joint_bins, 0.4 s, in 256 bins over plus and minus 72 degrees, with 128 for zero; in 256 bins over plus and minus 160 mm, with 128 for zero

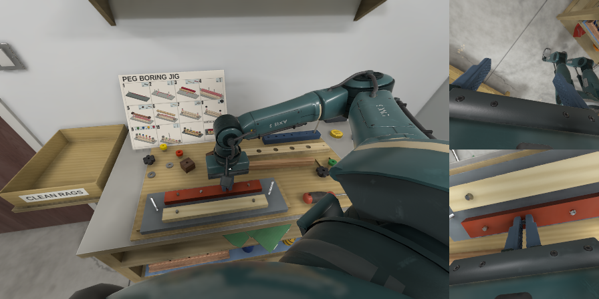R joints 91 63 -106 126 -99 77 89, 353 -242 60, 0 0 -100, 43 90 0, 8. L joints 47 114 -32 108 111 -101 4, 271 514 289, 0 0 -100, 0 -100 0, 110. Torso joints 426. Base. Head -36 42. Camera 97 -49 500, 60 -44 -67, -59 -81 0

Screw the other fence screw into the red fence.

124 128 132 128 127 129 212 0 128 128 128 128 128 128 128 255 128 128 128 128 128 128
